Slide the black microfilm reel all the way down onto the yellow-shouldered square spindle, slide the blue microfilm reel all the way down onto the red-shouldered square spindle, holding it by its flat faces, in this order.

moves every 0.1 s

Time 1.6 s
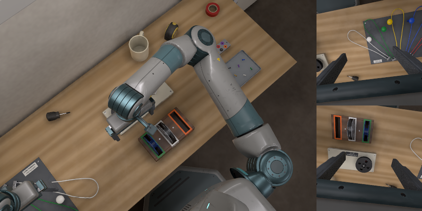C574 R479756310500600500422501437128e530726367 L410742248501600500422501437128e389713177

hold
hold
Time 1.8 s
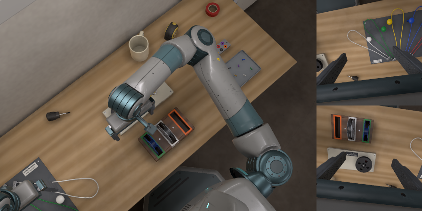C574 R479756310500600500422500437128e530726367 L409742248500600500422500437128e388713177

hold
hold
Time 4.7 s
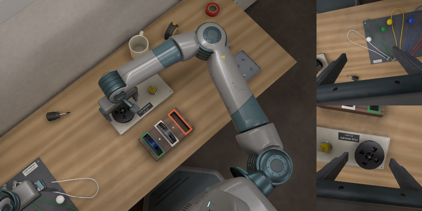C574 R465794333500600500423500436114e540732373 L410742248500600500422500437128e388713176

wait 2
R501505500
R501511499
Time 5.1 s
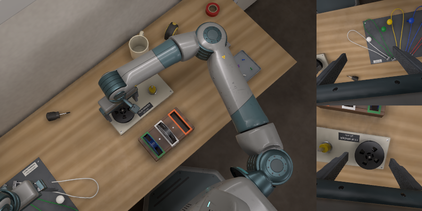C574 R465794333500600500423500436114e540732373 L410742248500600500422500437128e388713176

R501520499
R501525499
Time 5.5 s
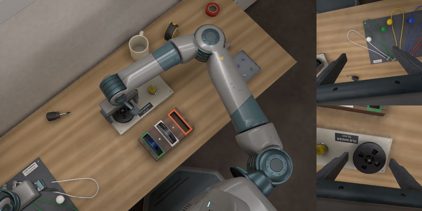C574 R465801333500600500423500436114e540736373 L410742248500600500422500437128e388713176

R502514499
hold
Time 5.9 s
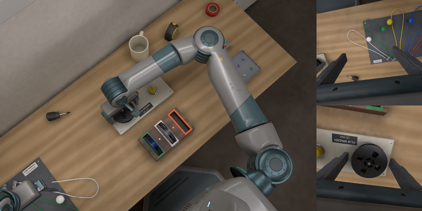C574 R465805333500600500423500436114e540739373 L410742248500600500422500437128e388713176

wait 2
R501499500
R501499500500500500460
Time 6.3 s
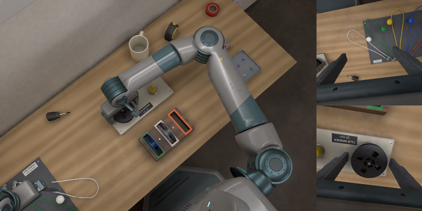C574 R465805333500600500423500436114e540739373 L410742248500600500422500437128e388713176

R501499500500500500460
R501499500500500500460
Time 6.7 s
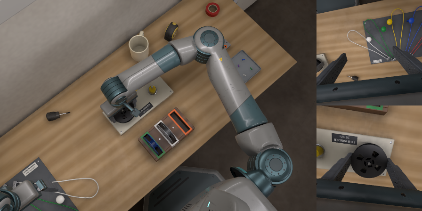C574 R465805333500600500423500436091e540739373 L410742248500600500422500437128e388713176

R501499500500500500490
R501498500
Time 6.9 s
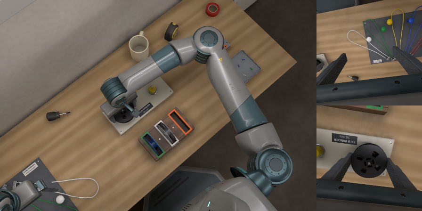C574 R465805333500600500423500436091e540739373 L410742248500600500422500437128e388713176

R501493500
R501488500
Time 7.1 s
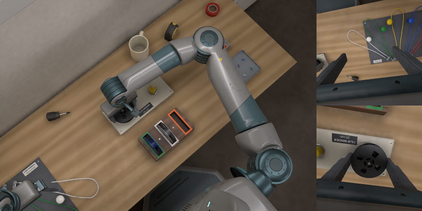C574 R465805333501600500423500436091e540738373 L410742248500600500422500437128e388713176

R501480500
R503475501501501501500
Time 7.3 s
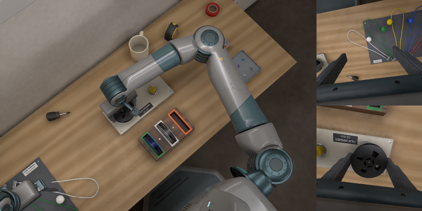C574 R465802333500600500423500436091e540737373 L410742248500600500422500437128e388713176

R509471507501505501500
R518472514500510500500
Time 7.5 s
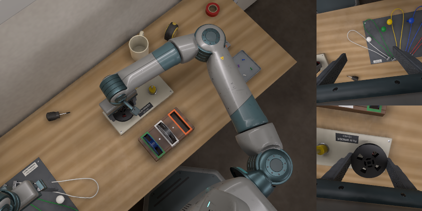C574 R465798333500600500423500437091e541734373 L409742248500600500422500437128e388713176

R529478523500516500500e532486511
R537488529499521500500e540493513
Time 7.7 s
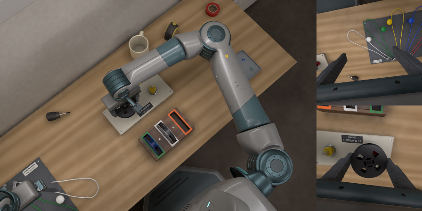C574 R467795336500600500419500441091e545732375 L409742248500600500422500437128e388713176

R541495533500524500500e547496514
R543498534500525500500
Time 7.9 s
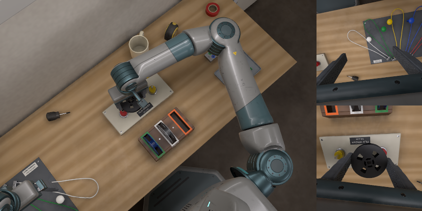C574 R475793342499600500411499454091e553731377 L410742248500600500422500437128e388713176

R543499534500525500500
R542501533500524500500
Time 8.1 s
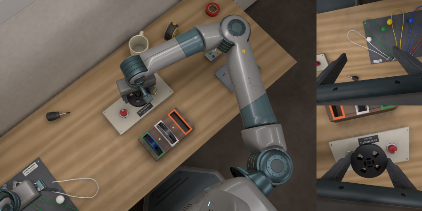C574 R480793346499600500407499464091e561731379 L410742248500600500422500437128e388713176

R538507530500520499500
R532512526500514499500
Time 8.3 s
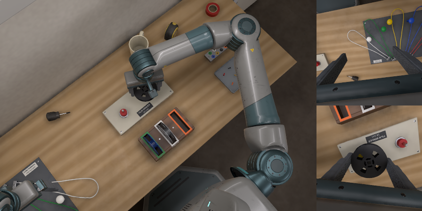C574 R488793353499600500402499479091e569732381 L410742248500600500422500437128e388714176

R522512517500508499500
hold
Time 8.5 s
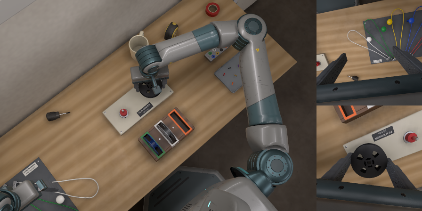C574 R492796357500600500401500485091e573733381 L410742248500600500422500437128e388714176

hold
hold
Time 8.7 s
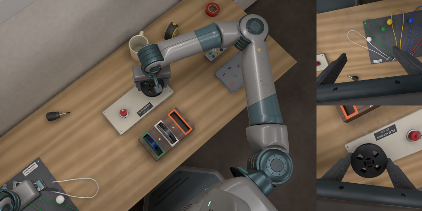C574 R493796357500600500401500486091e574734381 L410742248500600500422500437128e388713176

R501499500
hold
R501500500
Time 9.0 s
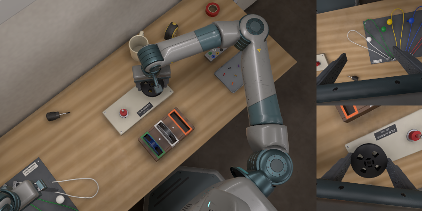C574 R493797357500600500401500486091e575734381 L410742248500600500422500437128e388713176

R500502500
R500504499
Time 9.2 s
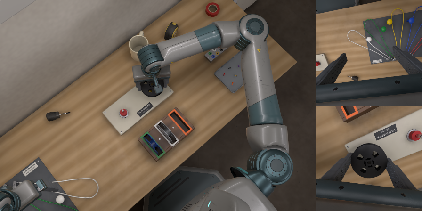C574 R493797357500600500401500486091e574734381 L410742248500600500422500437128e388713176

R501505499
R501506499
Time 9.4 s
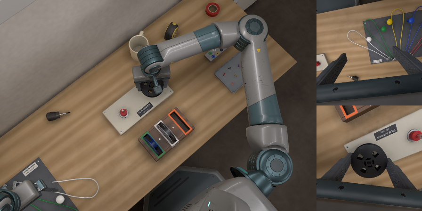C574 R493798357500600500401500486091e574734381 L410742248500600500422500437128e388713176

R501507500
R501507500
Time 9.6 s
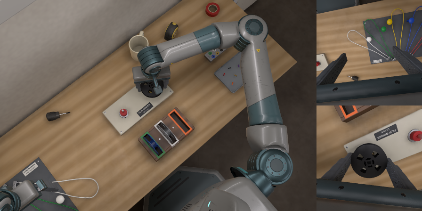C574 R493799357500600500401500486091e574735381 L410742248500600500422500437128e388713176

R501507500
R501506499
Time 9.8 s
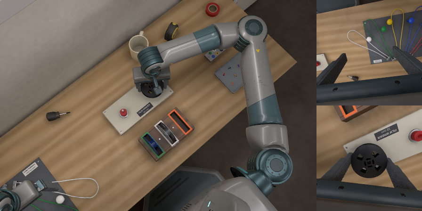C574 R493800357500600500401500486091e574736381 L410742248500600500422500437128e388713176

R501507499
R501507499
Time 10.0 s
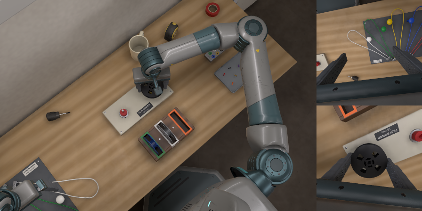C574 R493802357500600500401500486091e574737381 L410742248500600500422500437128e388713176

R501507499
R501507499
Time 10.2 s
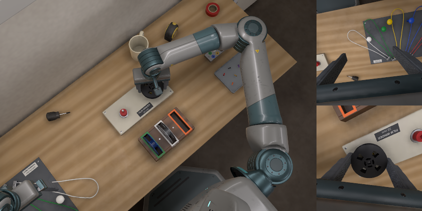C574 R493803357500600500401500486091e574737381 L410742248500600500422500437128e388713176

R501507499
R501507499
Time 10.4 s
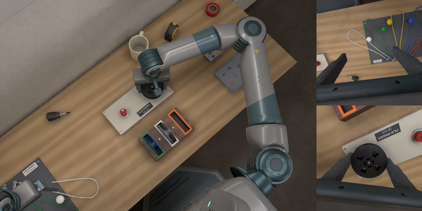C574 R493804357500600500401500486091e574738381 L410742248500600500422500437128e388713176

R501507499
R501505499
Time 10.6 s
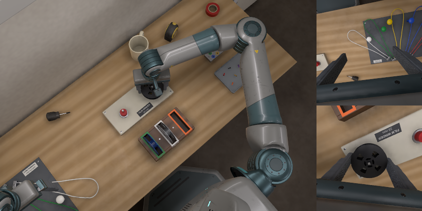C574 R493805357500600500401500486091e574739381 L410742248500600500422500437128e388713176

R501503499
hold
R501499500
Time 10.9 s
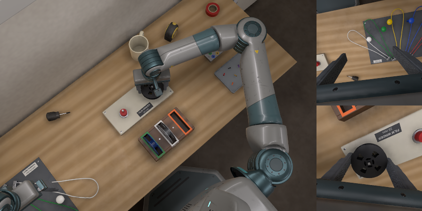C574 R493805357500600500401500486091e575739381 L410742248500600500422500437128e388713176

hold
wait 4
R501499499500501500517 L511503507499500499460e501492507
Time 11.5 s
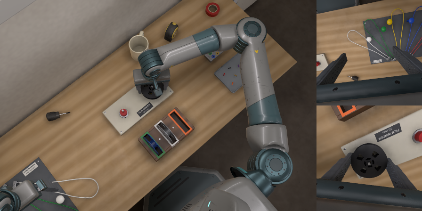C574 R493805357500600500401500486091e574739381 L410742248500600500422500437128e388714176

L522509516498500498460e503481514
L536515526496500497460e503475527
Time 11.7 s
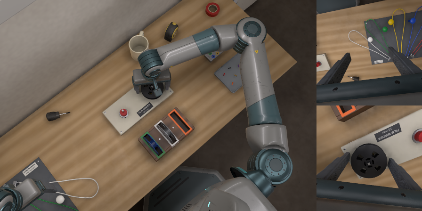C574 R493805357500600500401500486107e574739381 L411742249501600499422500437105e389711178

R501498500 L544518533495499496460e501476539
R501494500 L549520537494499495460
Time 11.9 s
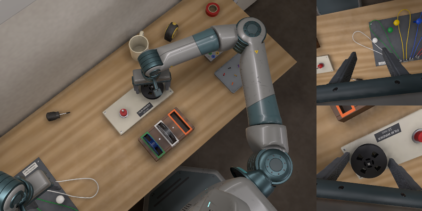C574 R493805357500600500401500487108e574739381 L418746255503600496422500437056e389707183

R501486500 L551521538494499495500
R501476500 L552522538495499495500
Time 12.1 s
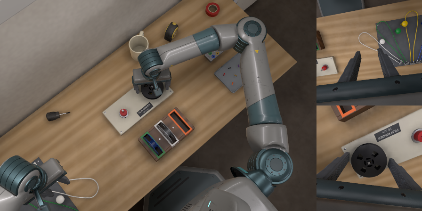C574 R493804357500600500401500487108e574738381 L426749261506600492423500436047e389704192

R501467499500498500500 L552522538495499495500
R501460499500492500500 L552523538495499495500e507493563
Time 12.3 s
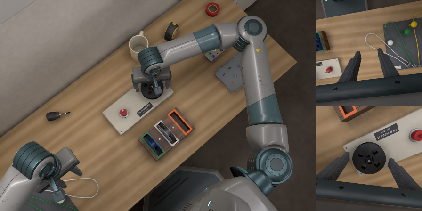C574 R493799357500600500401500487108e574736381 L434753268508599489423499436047e389703202

R501457499500485500500 L552523539495500494500
R501461499500480500500 L552522539495499494500
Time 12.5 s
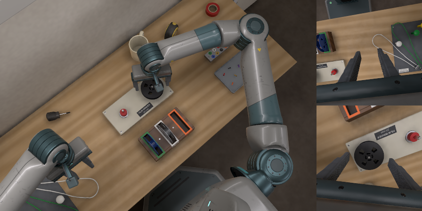C574 R493792357500600500402500480108e574732381 L442757274511598486423499436047e391701212

R501469499500478500500 L552522539495499494500
R500478499500479500500 L552522539495499495500
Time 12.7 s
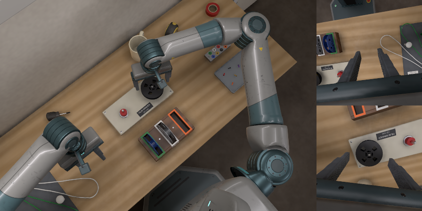C574 R493788357500600500404500471108e574730381 L448759279513598484423500436047e393701223

R500484500500483500500 L552522539495499495500
R501490499500489500500 L552522539495500495500
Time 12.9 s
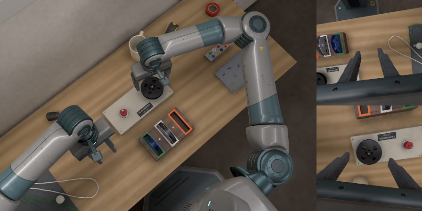C574 R493784357500600500409500458108e574728381 L459764287517597480424499435047e396702234

L551522538495499494500
L551523538495499494500
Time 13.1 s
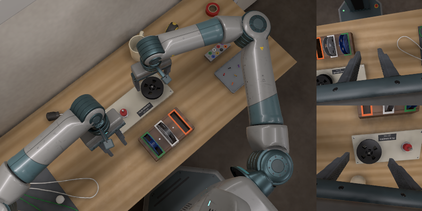C574 R493783357500600500411500454108e574728381 L465767292518596477424499435047e399704244

R500499499 L551524537495499494500
L550528533495499495500
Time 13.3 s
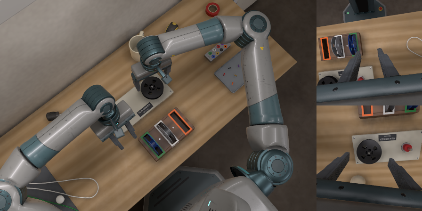C574 R493783357500600500411500454108e574728381 L473771298522594474424500435047e404707254

L547533527496499496500
L538536515497500497500
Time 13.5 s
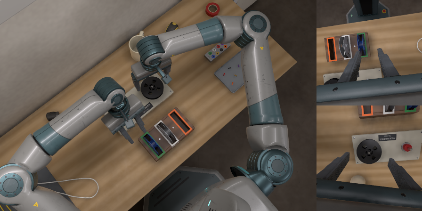C574 R493783357500600500411500454108e574728381 L483777305525592471425499434047e408711262

L527534505
L515524499
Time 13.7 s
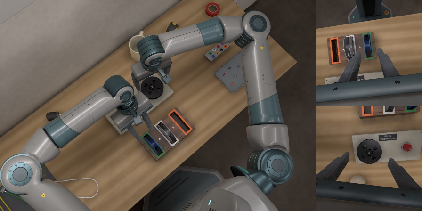C574 R493783358500600500411500454108e574728381 L488783307526591469424499435047e411715267

hold
hold
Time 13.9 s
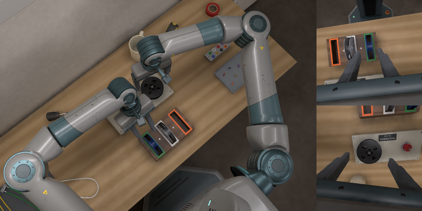C574 R493783357500600500411500454108e574728381 L490786307526591469424499435047e411717268

L500500498
hold
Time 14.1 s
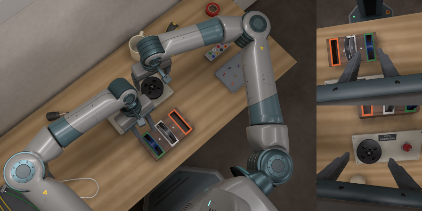C574 R493783357500600500411500454108e574728381 L490786306526592469424500435047e411717268

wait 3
R499499498 L500499498
hold
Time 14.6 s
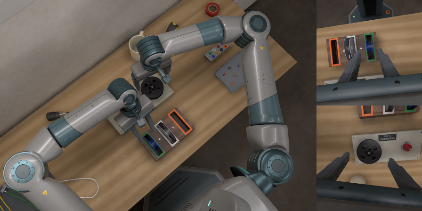C574 R493783357500600500411500454108e574728381 L490786306526592469424500435047e411717268

hold
L500499498
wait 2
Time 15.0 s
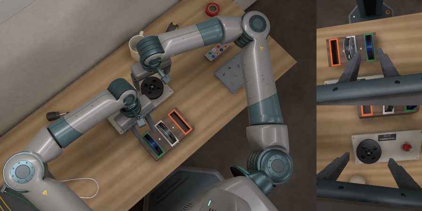C574 R493783357500600500411500454108e573728381 L490786306526592469424500435047e411717268

L501505496
L503512494500501500500
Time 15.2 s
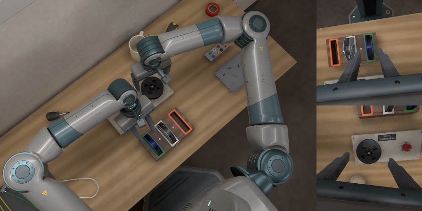C574 R493783357500600500411500454108e573728381 L490786306526592469424500435047e411717268

L505522491
L507527489
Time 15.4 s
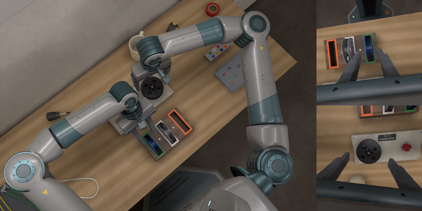C574 R493783357500600500411500454108e573728381 L491790305526592469424500435047e411719268

L507527489
L506523491
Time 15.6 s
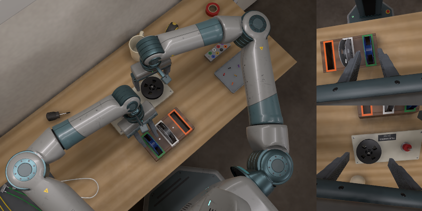C574 R493783357500600500411500454108e573728381 L491794303526592469424500435047e411721269

L505515494
hold
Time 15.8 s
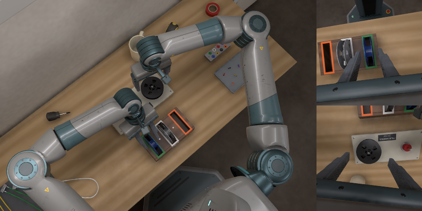C574 R493783357500600500411500454108e573728381 L492797302526591469424500435047e410723269

hold
hold
L500499498
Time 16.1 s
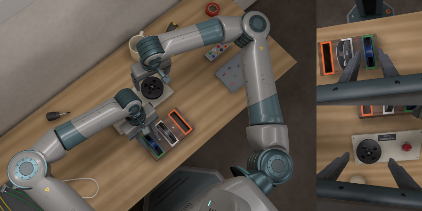C574 R493783357500600500411500454108e573728381 L493798302526592469424500435047e411724270

hold
L500499498500500499460
L500499499500500499460
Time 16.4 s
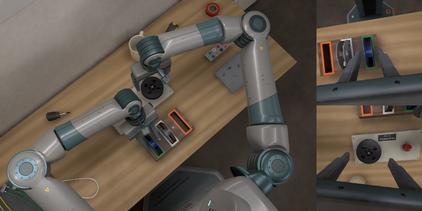C574 R493783357500600500411500454108e573728381 L493798302526591469424500435047e410724269

L500499499500500500460
L500499499500500500481
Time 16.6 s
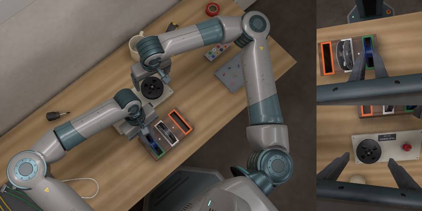C574 R493783357500600500411500454108e573728381 L493798302527591469424500435019e410724269

hold
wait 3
L500496499
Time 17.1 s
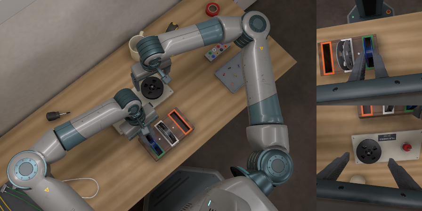C574 R493783357500600500411500454108e573728381 L493798302526591469424500435019e410724269

L500491499
L500480499
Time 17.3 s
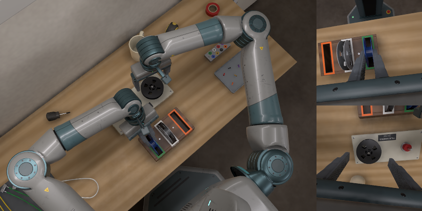C574 R493783357500600500411500454108e573728381 L493797302526591469424500435019e410723269

L500467499e501481496
L498458501502498500500e498474490
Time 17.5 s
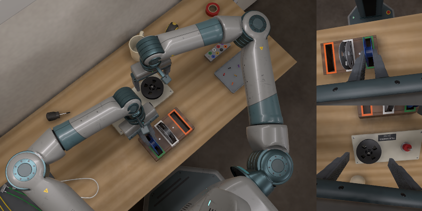C574 R493783357500600500411500454108e573728381 L493793302526591469424500435019e410721269

L495456504506493499500e492472481
L491463508510488497500e484478472
